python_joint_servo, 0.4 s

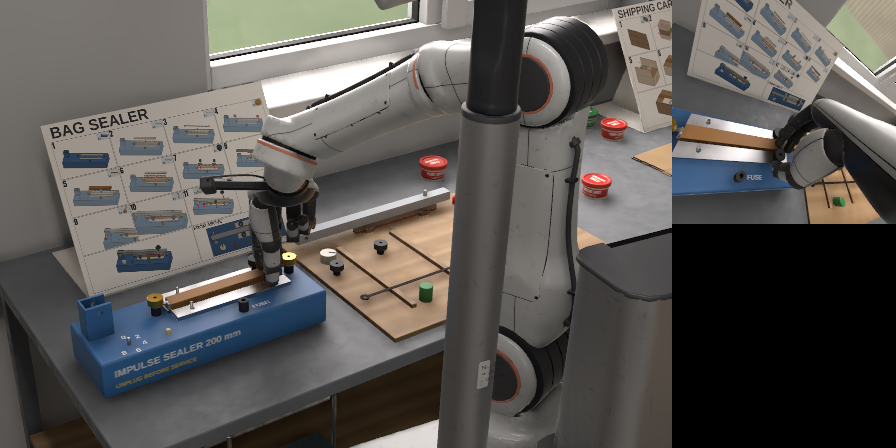R joints -25 -6 129 -53 43 61, 525 138 103, -1 -1 -100, 96 -29 -1, 26, tips 21 43 176, 34 90 178, 9 90 177, -14 57 94, -30 56 85. Torso joints 388. Base. Camera -729 631 887, 80 -39 -47, -43 -90 1
arm.servo_j([-0.440, -0.102, 2.243, -0.933, 0.744, 1.060])
arm.gripper.move(0.026)
arm.move_thumb(0.021, 0.043, 0.176)
arm.move_index(0.034, 0.090, 0.178)
arm.move_middle(0.009, 0.090, 0.177)
arm.move_ring(-0.014, 0.057, 0.094)
arm.move_little(-0.030, 0.056, 0.085)
torso.move(0.388)
base.move(0.000, 0.000, 0.000)

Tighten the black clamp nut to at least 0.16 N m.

arm.servo_j([-0.299, -0.155, 2.295, -0.450, 0.456, 0.369])
arm.move_little(-0.030, 0.055, 0.084)
